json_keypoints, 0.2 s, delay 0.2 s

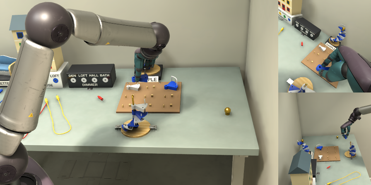R 573 137 988, -16 19 -97, 56 83 7, 0, tips 15 37 125, 16 56 126, 6 45 63, -10 43 56, -22 42 51. Base. Camera -50 -759 1549, 50 71 -50, 79 -61 -8
{"arm": {"points": [591.5, 114.4, 1103.8, 567.2, 129.2, 986.8, 578.4, 145.7, 988.3], "thumb": [15.3, 36.6, 124.9], "index": [16.0, 56.1, 126.1], "middle": [6.3, 44.7, 63.5], "ring": [-9.8, 43.2, 55.9], "little": [-21.8, 42.0, 50.9]}, "base": [0.0, 0.0, 0.000]}

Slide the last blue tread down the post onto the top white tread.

{"arm": {"points": [561.2, 84.6, 1102.5, 535.0, 98.6, 985.8, 545.5, 115.6, 987.2], "thumb": [16.3, 46.6, 121.9], "index": [17.0, 46.1, 123.1], "middle": [6.3, 44.7, 62.4], "ring": [-9.8, 43.5, 55.5], "little": [-21.4, 42.0, 50.8]}, "base": [-0.1, 0.1, 0.000]}
